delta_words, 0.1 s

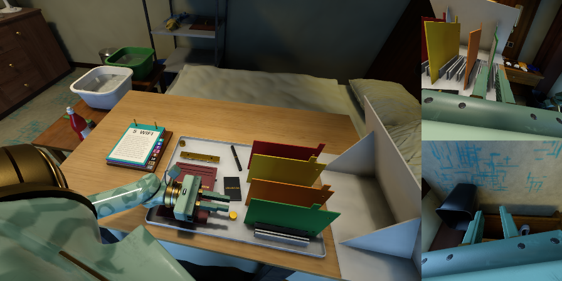R 313 905 -397, 38 91 -18, 4 18 98, 30. L 37 477 233, 98 1 -18, -18 0 -98, 15. Base. Head 39 46. Camera 1361, 0 72 70, 100 0 0

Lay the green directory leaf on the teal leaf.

R right 0 L right 18 down 4 near 3 tipaway 0 B500500500 E499500
